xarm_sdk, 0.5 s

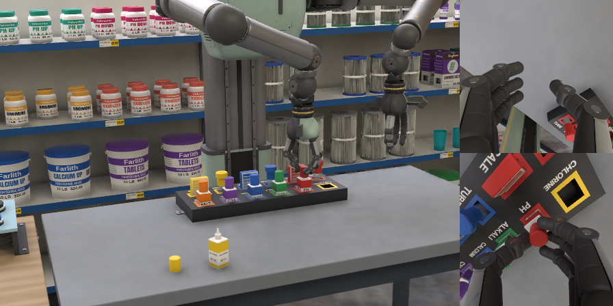R 304 49 102, 0 1 -100, 59 81 1, 21, tips 0 -17 145, 23 10 144, 0 22 148, -23 10 144. L 278 354 140, 1 0 -100, 71 -71 1, 36, tips 0 28 145, 23 -26 147, 0 -26 147, -23 -25 147. Base. Camera 1908 -711 608, -92 31 -25, 33 94 -3
right.set_servo_cartesian([303.7, 49.2, 101.8, 179.7, -0.1, 143.9])
right.set_gripper_position(143)
right.move_thumb(0.0, -16.8, 144.5)
right.move_index(23.0, 10.2, 144.5)
right.move_middle(0.0, 22.1, 148.0)
right.move_ring(-23.0, 10.2, 144.2)
left.set_servo_cartesian([278.0, 353.7, 140.0, 179.6, -0.3, 45.1])
left.set_gripper_position(241)
left.move_thumb(0.0, 27.6, 144.8)
left.move_index(23.0, -25.6, 146.8)
left.move_middle(0.0, -25.8, 146.6)
left.move_ring(-23.0, -24.9, 146.7)
base.move(0.0, 0.0, 0.0)

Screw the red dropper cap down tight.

right.set_servo_cartesian([303.1, 51.0, 100.7, 179.6, 0.1, 171.5])
right.set_gripper_position(259)
right.move_thumb(0.0, -27.5, 144.1)
right.move_index(23.0, 23.4, 145.9)
right.move_middle(0.0, 27.9, 146.6)
right.move_ring(-23.0, 23.3, 145.6)
left.set_servo_cartesian([277.9, 354.5, 139.5, 179.6, -0.2, 45.1])
left.set_gripper_position(239)
left.move_thumb(0.0, 28.0, 144.7)
left.move_index(23.0, -25.3, 146.4)
left.move_middle(0.0, -26.0, 146.4)
left.move_ring(-23.0, -25.0, 146.4)
